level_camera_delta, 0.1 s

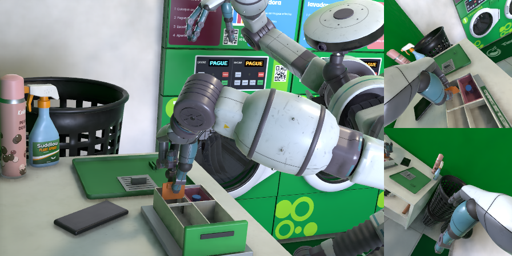R 83 217 1806, 1 100 0, -92 1 -40, 119, tips 21 -14 152, 30 130 154, 6 130 155. L -7 454 1106, -2 100 6, 46 6 -89, 0, tips 21 -44 153, 24 -71 155, 9 -56 78. Camera 550, 2 28 96, 100 -7 0

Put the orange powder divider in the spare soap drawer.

R500500500t500500500i500500500 L500514499t502487496i502514495m500500500
